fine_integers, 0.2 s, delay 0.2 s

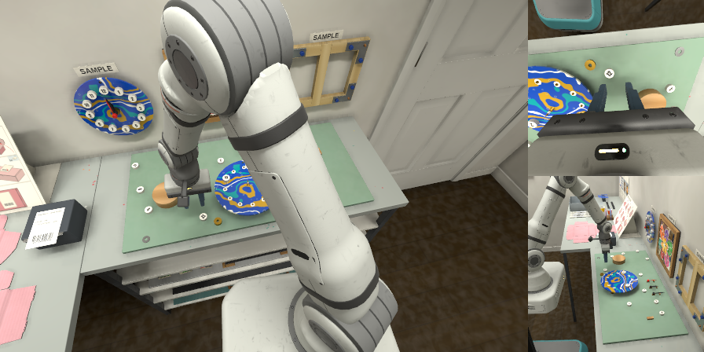R 406 296 99, -1 6 -100, -11 99 6, 34. Base. Head -7 53. Camera -3 141 748, 59 -7 -80, -12 -99 0
40588,29632,9880,1692,-31327,-960,3421,0,0,0,-1185,9298

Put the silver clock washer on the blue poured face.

36753,40301,9842,1697,-31364,-361,3421,1,0,-1,-1174,9293
